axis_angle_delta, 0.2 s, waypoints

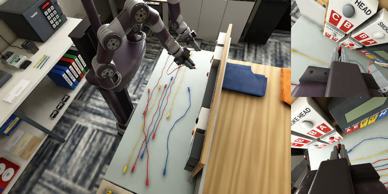R 459 100 256, 67 7 -74, -16 -96 -24, 11. L 458 260 257, 67 -5 -74, 23 -93 27, 11. Base. Camera 537 -629 1031, -29 47 -84, 92 36 -12

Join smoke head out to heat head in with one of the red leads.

right position: 1.3 5.5 -1.0; rotation: 0.26 -0.03 0.97 6.7; gripper: 0.0
left position: 1.4 0.8 -0.5; rotation: -0.17 0.00 -0.99 8.6; gripper: 0.0
